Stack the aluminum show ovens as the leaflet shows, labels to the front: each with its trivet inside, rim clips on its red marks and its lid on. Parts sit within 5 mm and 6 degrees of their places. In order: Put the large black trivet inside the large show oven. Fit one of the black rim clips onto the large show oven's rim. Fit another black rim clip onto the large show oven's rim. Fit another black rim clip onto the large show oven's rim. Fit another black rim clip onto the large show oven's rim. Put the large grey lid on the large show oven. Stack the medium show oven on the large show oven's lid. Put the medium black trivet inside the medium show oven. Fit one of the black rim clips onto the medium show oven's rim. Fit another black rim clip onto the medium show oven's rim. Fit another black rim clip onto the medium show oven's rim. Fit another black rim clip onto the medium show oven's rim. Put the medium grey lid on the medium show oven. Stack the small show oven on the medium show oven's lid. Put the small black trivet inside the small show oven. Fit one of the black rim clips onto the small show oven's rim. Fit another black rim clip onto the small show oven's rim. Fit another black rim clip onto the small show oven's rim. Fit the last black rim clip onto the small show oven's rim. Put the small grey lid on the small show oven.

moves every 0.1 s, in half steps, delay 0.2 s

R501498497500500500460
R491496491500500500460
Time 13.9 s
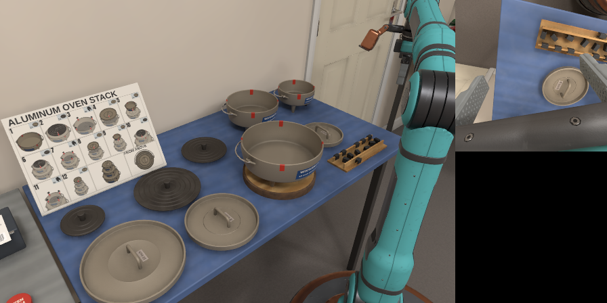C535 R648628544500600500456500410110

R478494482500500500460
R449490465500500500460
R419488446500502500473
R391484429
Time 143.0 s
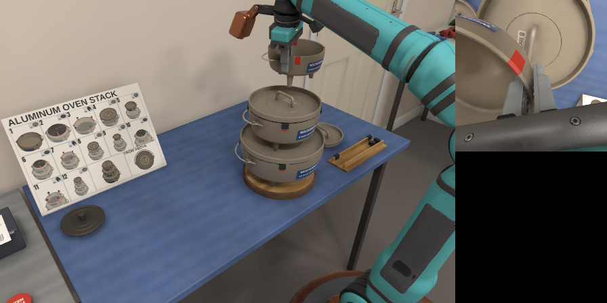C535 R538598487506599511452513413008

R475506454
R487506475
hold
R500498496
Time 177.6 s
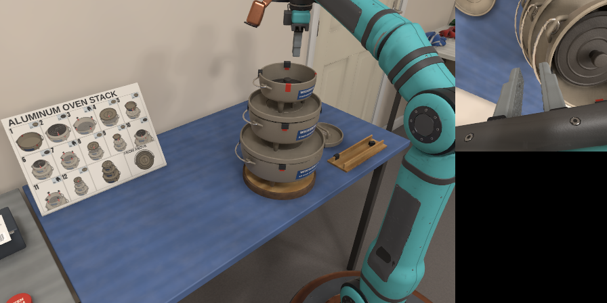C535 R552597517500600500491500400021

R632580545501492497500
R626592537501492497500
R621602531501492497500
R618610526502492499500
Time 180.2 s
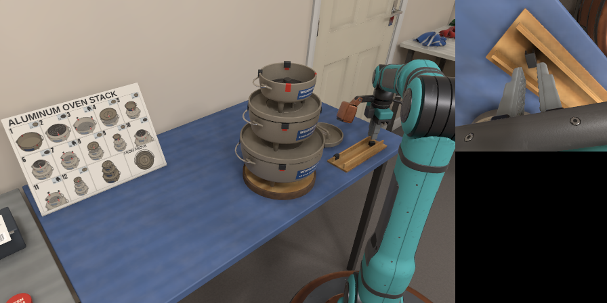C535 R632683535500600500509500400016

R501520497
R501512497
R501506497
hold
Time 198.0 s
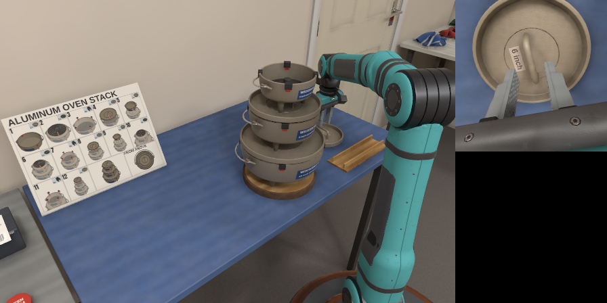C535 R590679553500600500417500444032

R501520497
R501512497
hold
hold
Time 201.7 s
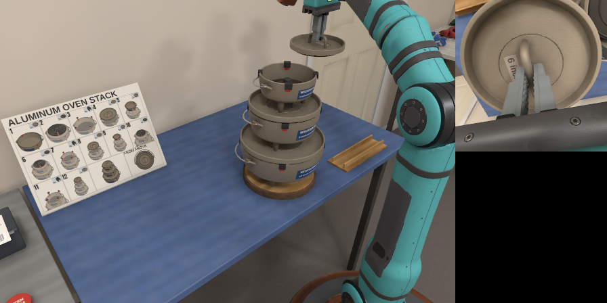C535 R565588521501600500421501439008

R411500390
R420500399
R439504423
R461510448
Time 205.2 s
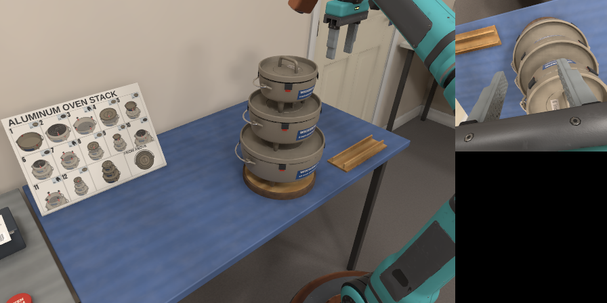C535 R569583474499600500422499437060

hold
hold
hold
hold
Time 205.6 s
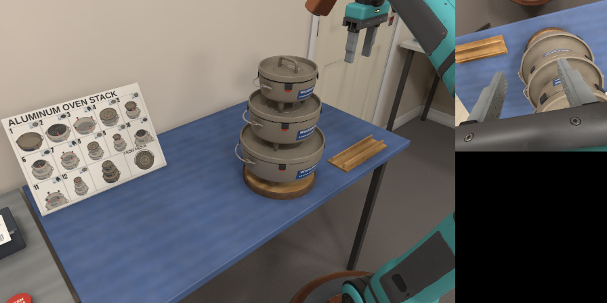C535 R579583468499600500422499437060

hold
hold
hold
hold
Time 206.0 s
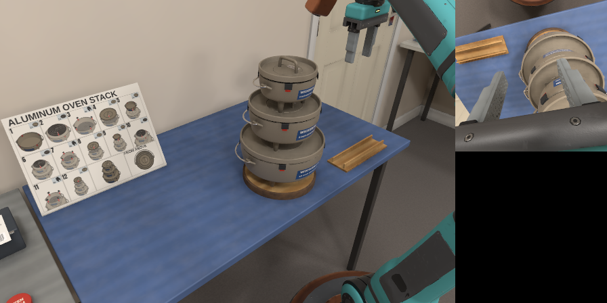C535 R579583468499600500422500437060

hold
hold
hold
hold
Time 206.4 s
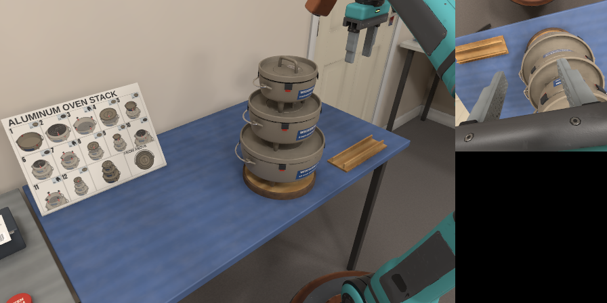C535 R579583468499600500422500437060

done
